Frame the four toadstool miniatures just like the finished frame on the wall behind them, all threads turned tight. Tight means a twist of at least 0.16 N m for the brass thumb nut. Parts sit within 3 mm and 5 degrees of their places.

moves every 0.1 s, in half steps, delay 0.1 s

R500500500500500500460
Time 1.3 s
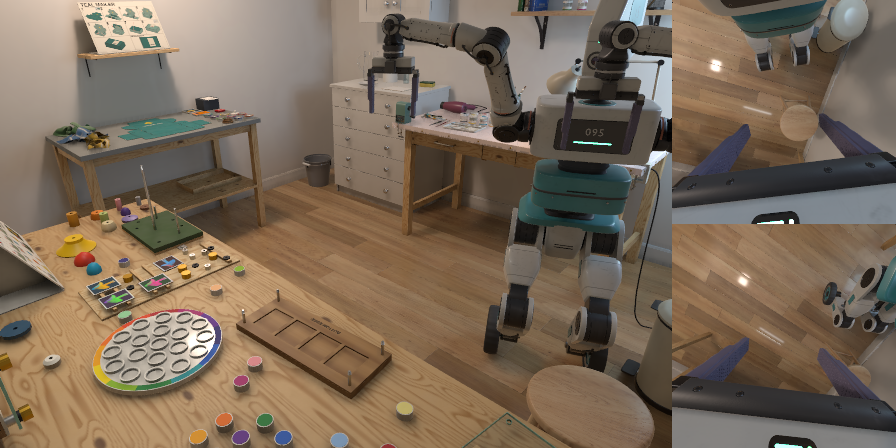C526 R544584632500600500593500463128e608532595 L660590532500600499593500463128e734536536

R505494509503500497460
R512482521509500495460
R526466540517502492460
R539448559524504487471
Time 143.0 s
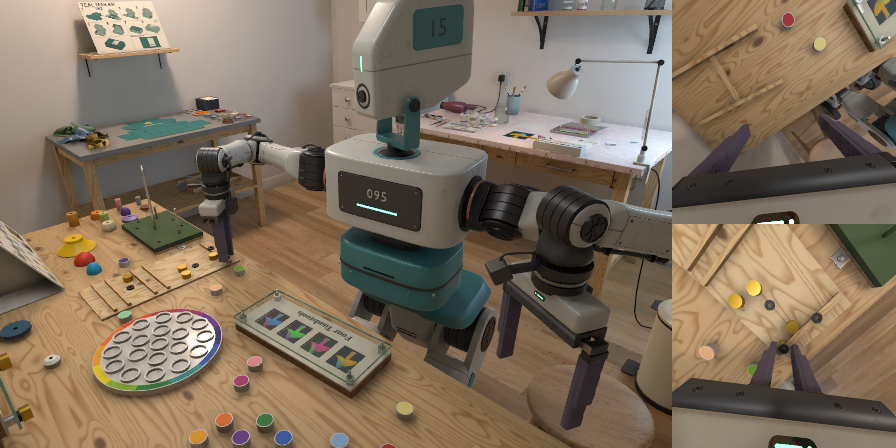C526 R423652517500600500516500599016e439599589 L568627373499600501470499595128e634584398

hold
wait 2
R500484500
R500466496
R502446481500496500500
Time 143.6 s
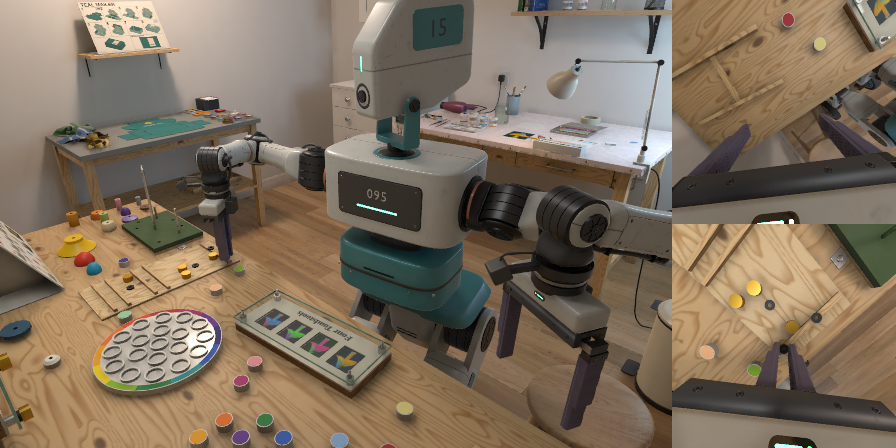C526 R423649517500600500516500599016e438599588 L568627373499600501470499595128e634584398

R508434464503494499500
R513444438503494499500
R517464413500492500500
R525484402498492499500
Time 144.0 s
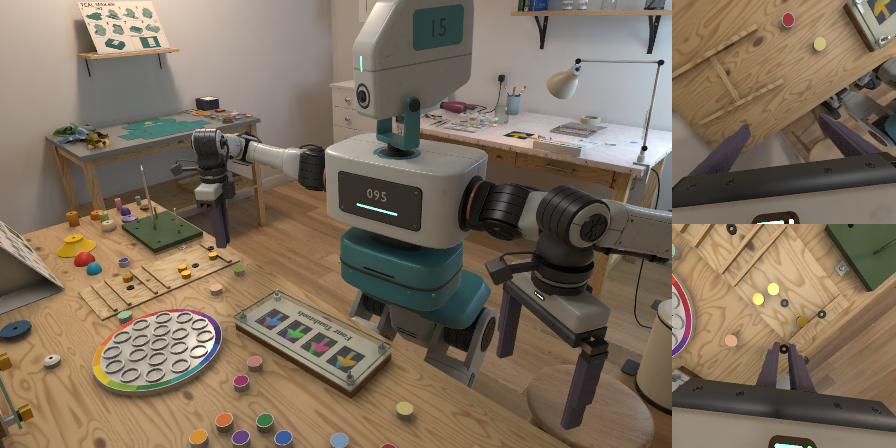C526 R426636503500600501511499599016e423594574 L568627373499600501470499595128e634584398

R532496400498492499500
R545500406498492499500e453472400
R556500411498494499500
R564498417498494499500
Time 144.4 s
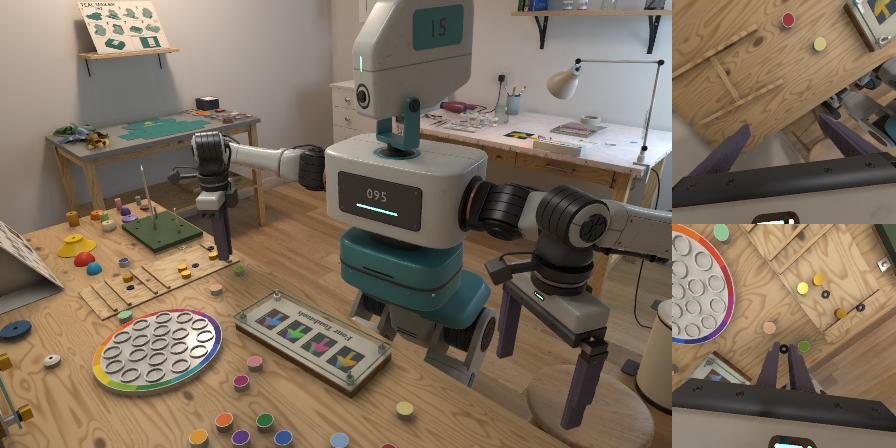C526 R436636482500600501506499600016e412588550 L568627373500600501470499595128e634585398

R571500422498492499500
R573500426498492499500
R576500429498492499500
R579500433498492499500
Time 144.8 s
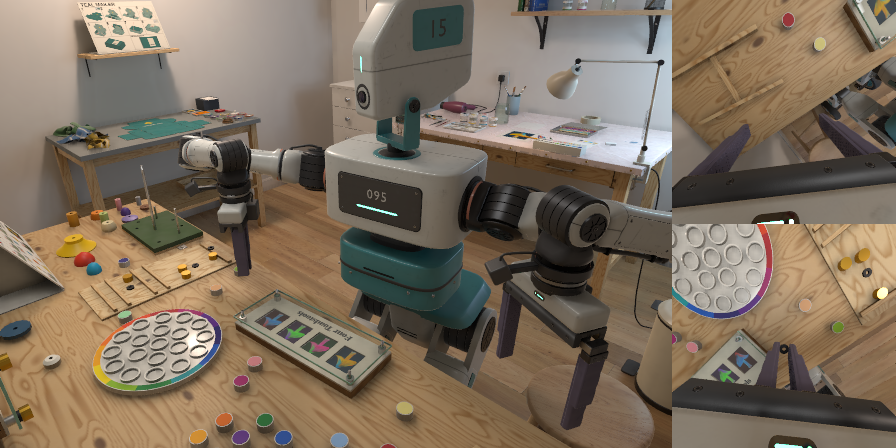C526 R450636468500600501500499600016e409583525 L568627373500600501470499595128e634584398

R581500433500492500500e517474389
R583500434498494499500e527476393
R584500437498494499500e536478398
R583500439498492499500
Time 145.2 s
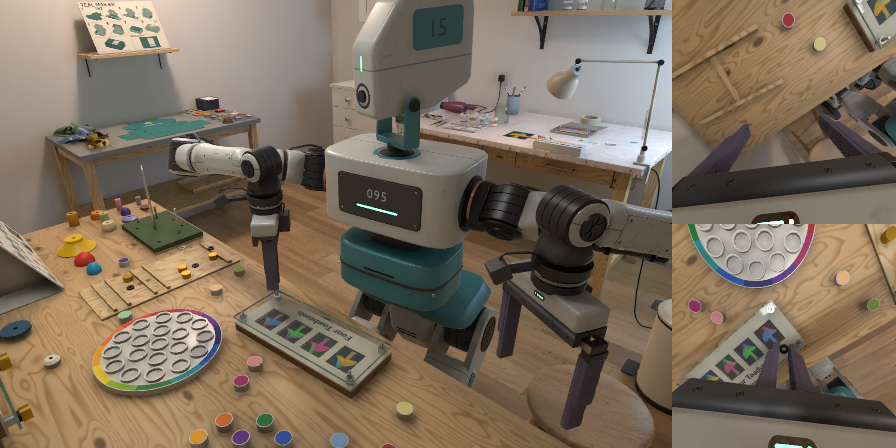C526 R468636453500600501495499600016e415578500 L568627373500600501470499595128e634584398

R585500440498492499500
R586500440498492499500
R586500442498492499500
R586500442499492497500
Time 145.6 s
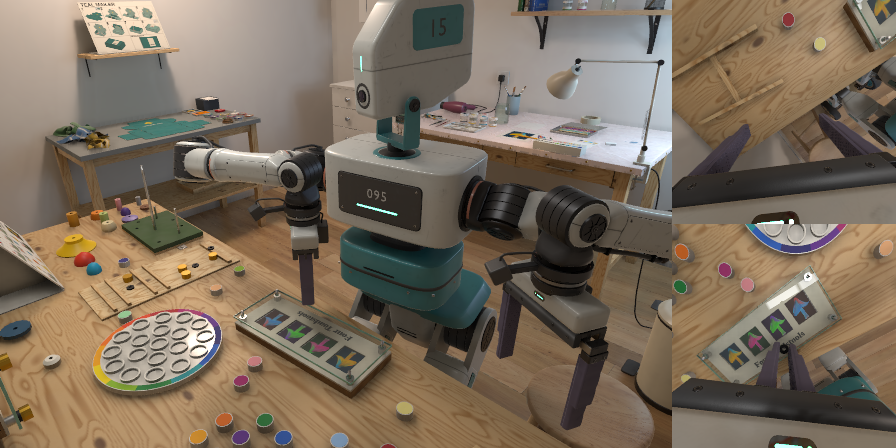C526 R487636440499600501489499599016e428575480 L568627373500600501470499595128e634584398

R587500443499492497500
R587502443498494499500
R585504444498494499500
R573510452498494499500
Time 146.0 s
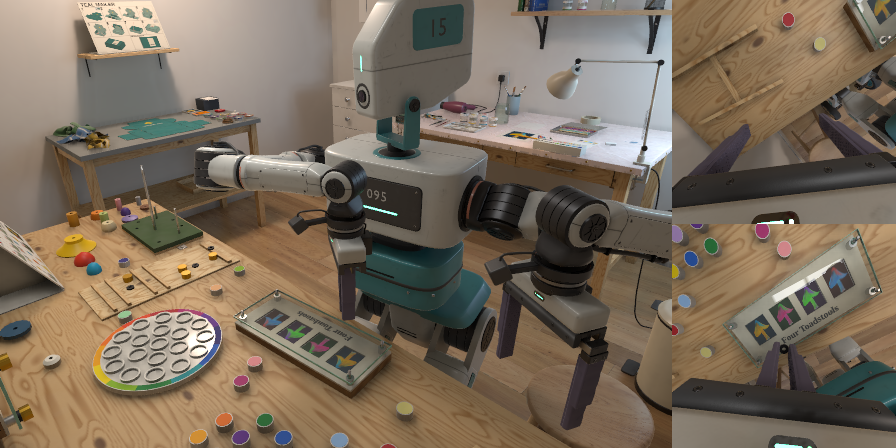C526 R507636427500600501484499599016e446574464 L568627373500600501470499595128e634584398

R558516460498494499500
R536522475498496499500
R517522488498498499500
R504514495
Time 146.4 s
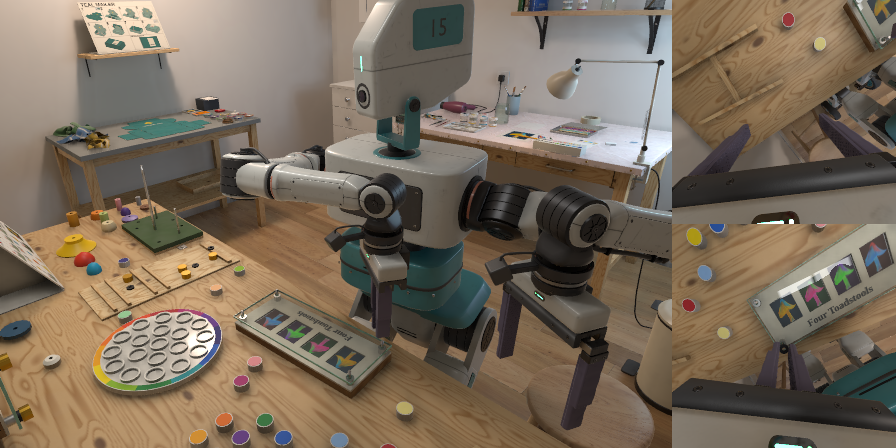C526 R518640420500600501480499598016e454576459 L568627373499600501470499595128e634584398

R500504500
hold
hold
R499502502
R497506501
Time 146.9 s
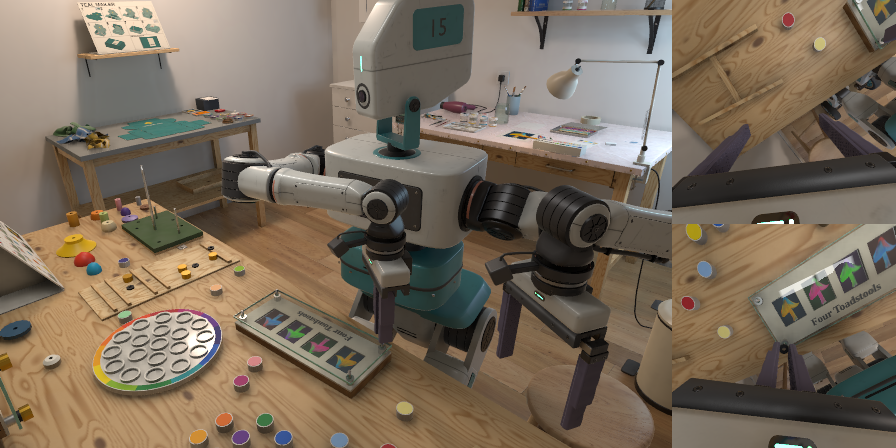C526 R518641420500600500480500598016e454576459 L568627373499600501470499595128e634584398

R497510501
R499510502
R499510502
R500508500
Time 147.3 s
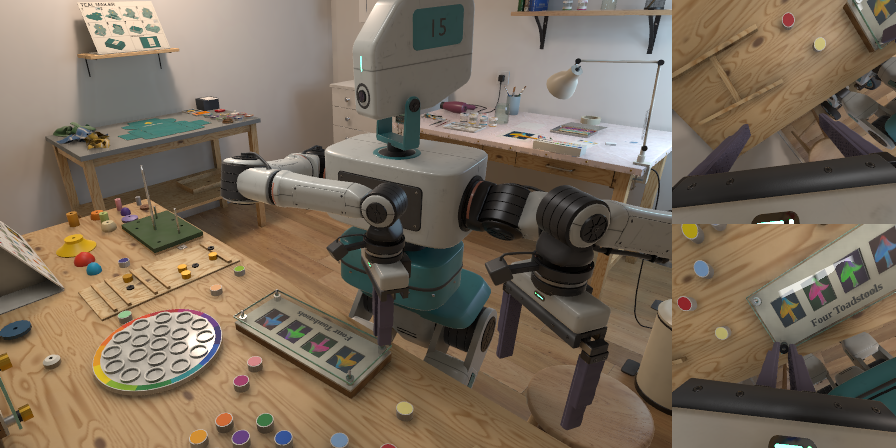C526 R518643420500600500480500598016e454577459 L568627373499600501470499595128e634584398

R500508500
R500510500
R500510500
R500510500
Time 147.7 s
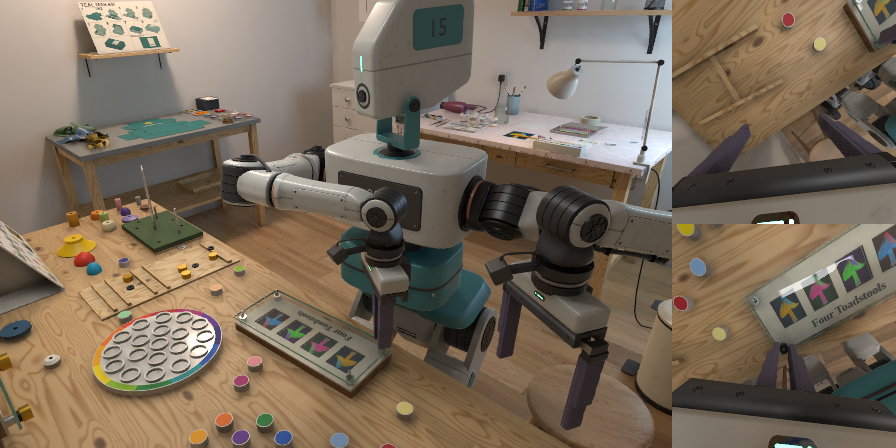C526 R518645420500600500480500598016e454578459 L568627373499600501470499595128e634584398

R500508500500500500510
hold
hold
hold
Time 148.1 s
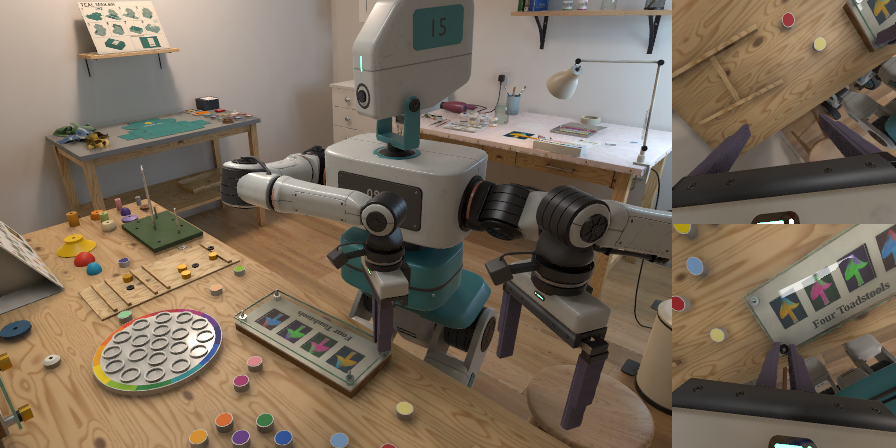C526 R518646420500600500480500598026e454579459 L568627373499600501470499595128e634584398

hold
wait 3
R500482500
R495464502
R470456513
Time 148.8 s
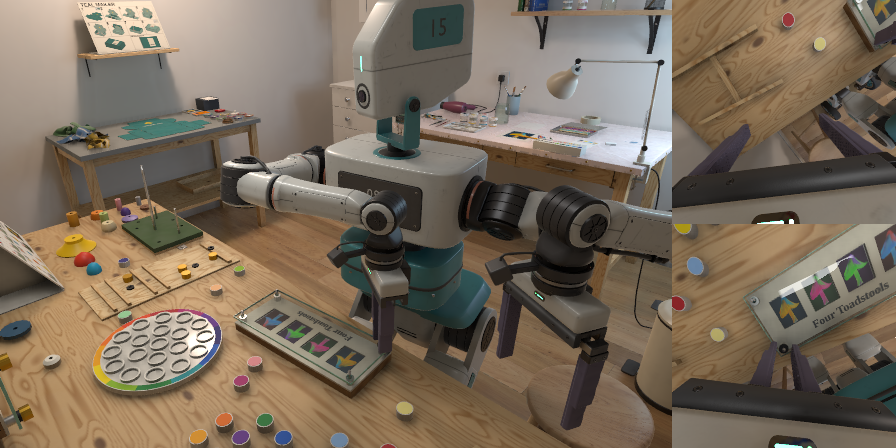C526 R518644420500600500480500598026e453577459 L568627373499600501470499595128e634584398

R445454525
R421470539
R407486545
R400496547500502500500
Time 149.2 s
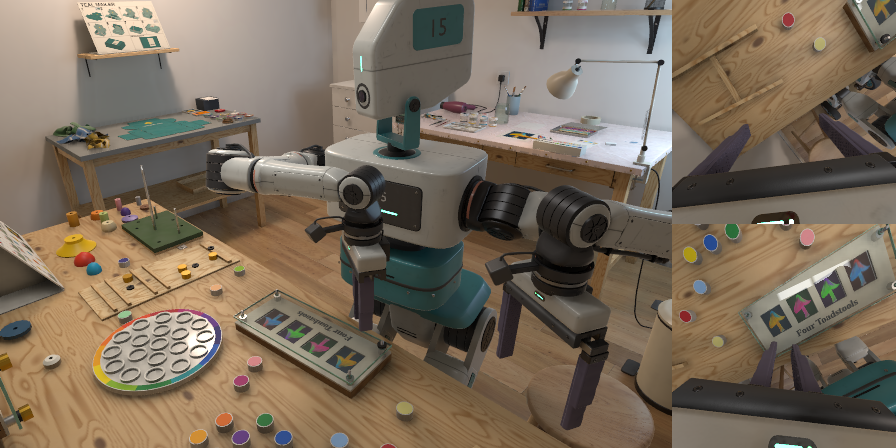C526 R501636428501600500480501598026e438574470 L568627373499600501470499595128e634584398

R400500547
R401502549
R402502550
R403500553502502501500
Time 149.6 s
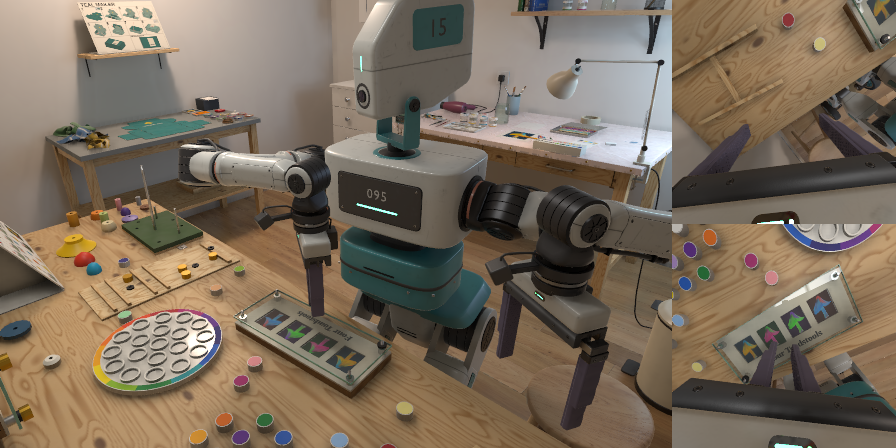C526 R482636437501600499481501598026e422577488 L568627373499600501470499595128e634584398

R403500553
R404500555
R406500556
R407500559502502501500
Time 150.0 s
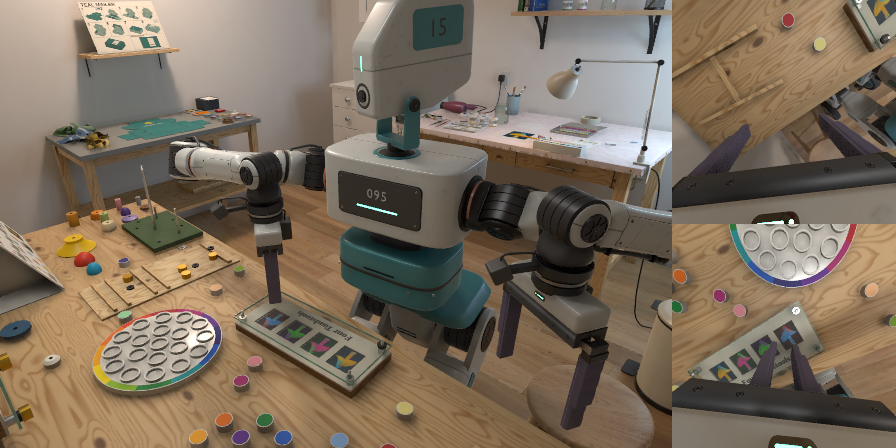C526 R460636449501600499482501598026e411581510 L568627373499600501470499595128e634584398

R410500562
R412500568
R414500569
R417500572501502503500
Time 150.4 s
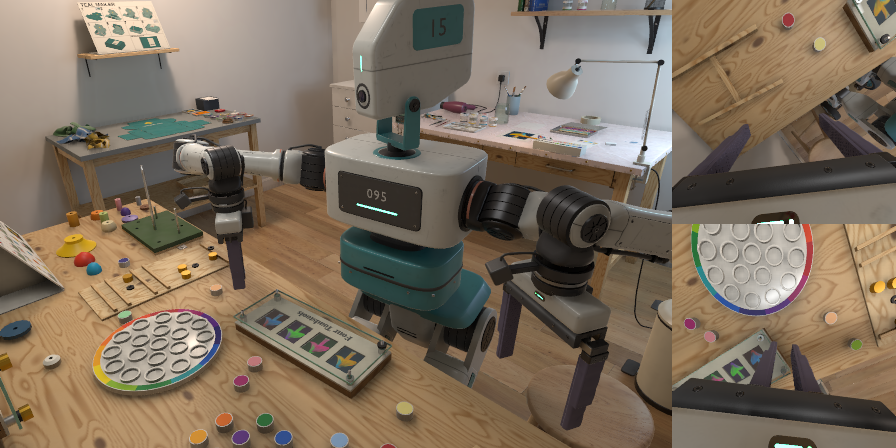C526 R438636465501600499483501598026e409586533 L568627373499600501470499595128e634584398

R420500575
R424500580
R430500582502502501500
R434500587
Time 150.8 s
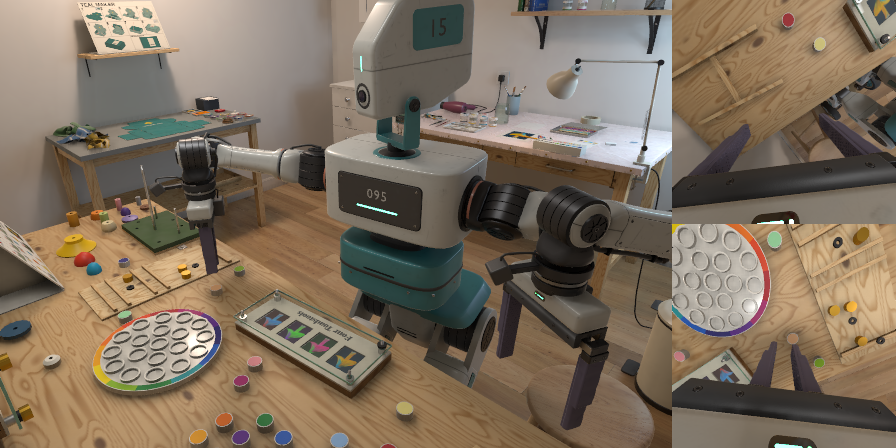C526 R421636483501600499484501599026e413590555 L568627373499600501470499595128e634584398

R439502591
R444508593
R450518591
R460534574502502501500
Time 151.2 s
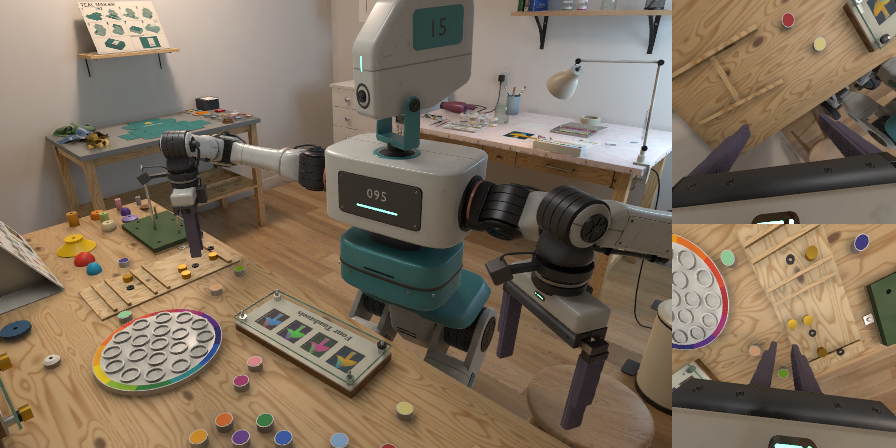C526 R409637501500600499484501599026e423594573 L568627373499600501470499595128e634584398

R472546551
R486544526e519510526
R493534510e510508511
R499518502e503506503 L500500500e501502498
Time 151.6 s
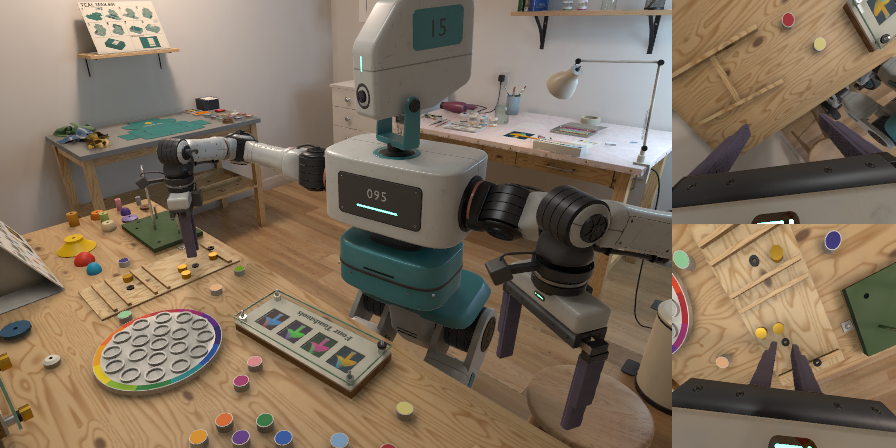C526 R404647511500600500485500599026e428596580 L568627373499600501470499595128e634585398

R500504500 Le501490503
hold
hold
hold
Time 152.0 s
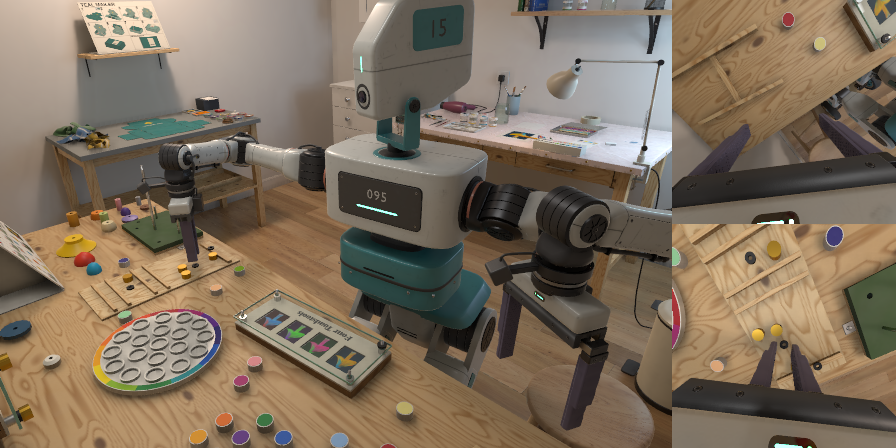C526 R404647511500600500485500599026e428597580 L567627373499600501470499595128e634584399

R501508498
R501516498
R502520501
R500522500
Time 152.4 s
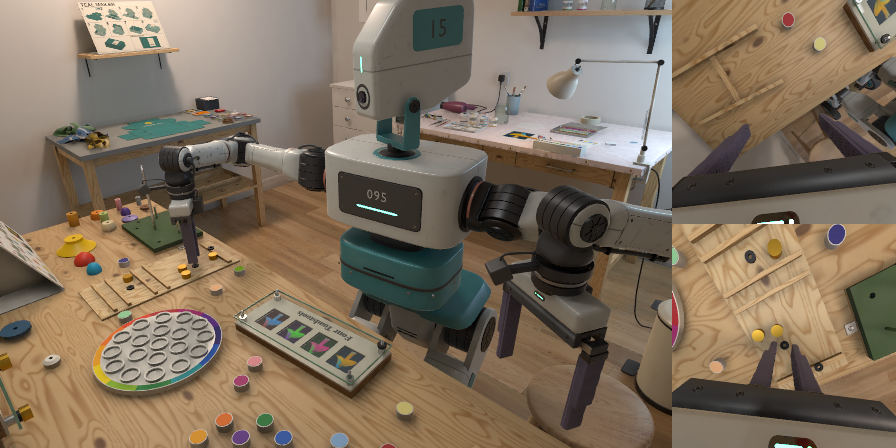C526 R404650511500600500485500599026e429597580 L568627373499600501470499595128e634584399

R500520500
R500514500
R500508500
hold
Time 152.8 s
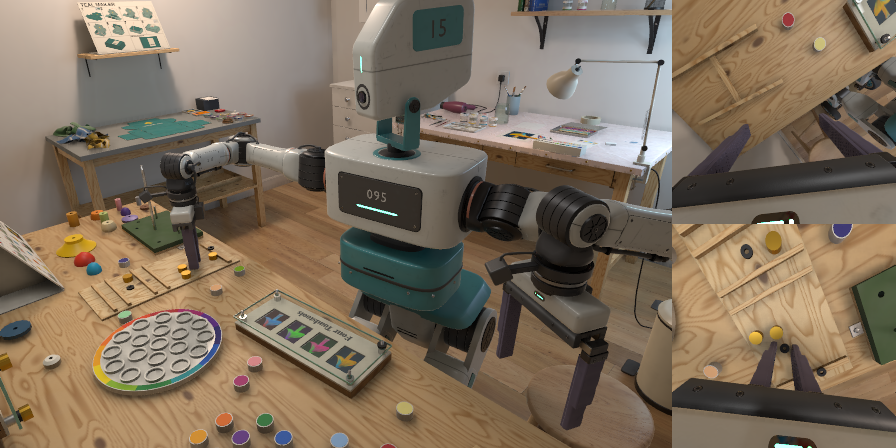C526 R404654511500600500485500599026e429597581 L568627373499600501470499595128e634584399

R500502500
R500500500500500500482
hold
hold
R500500500
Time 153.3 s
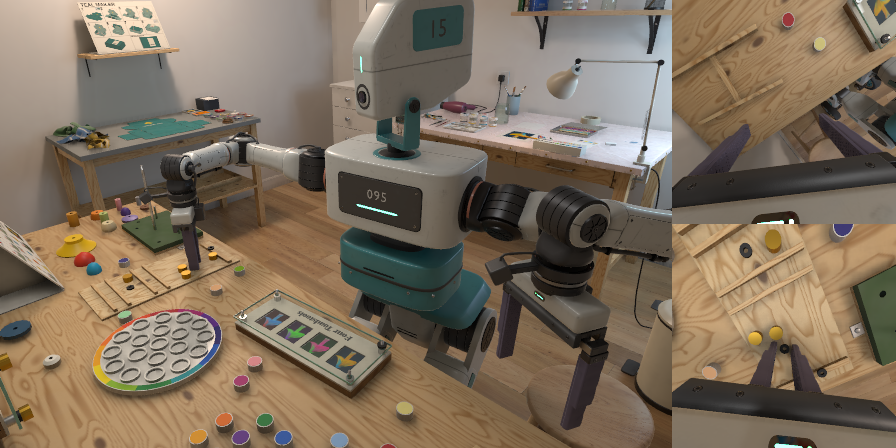C526 R404654511500600500485500599025e429597581 L568627373499600501470499595128e634584399

hold
hold
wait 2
R500484500
R501462498
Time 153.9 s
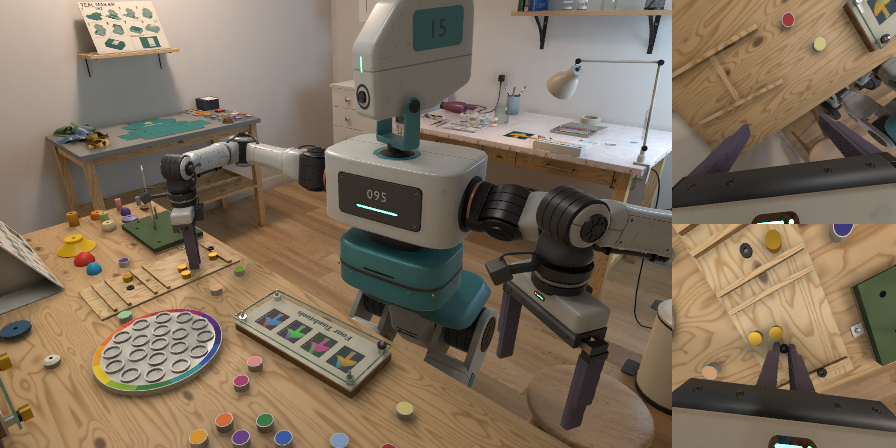C526 R404651511500600500485500599016e429597581 L568627373499600501470499595128e634584399

R507438485
R516424470
R528436443
R541460420
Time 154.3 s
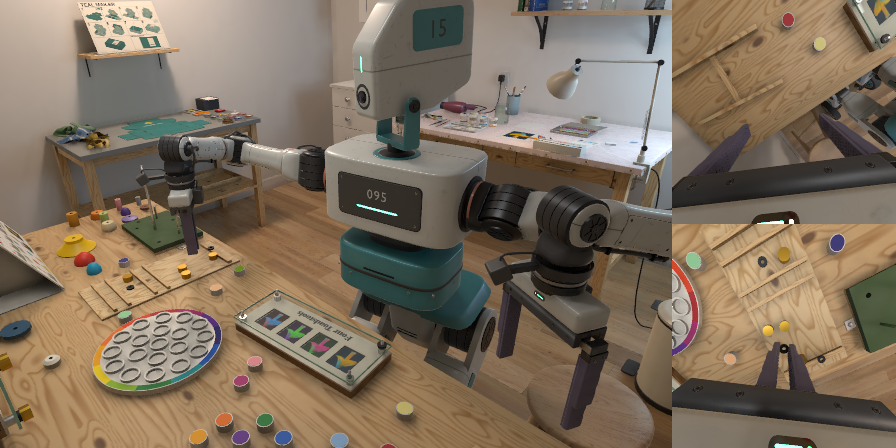C526 R409637501500600500485500599016e423595573 L568627373499600501470499595128e634584399

R550480409
R556494405
R560500406
R565502411498502499500e471474414
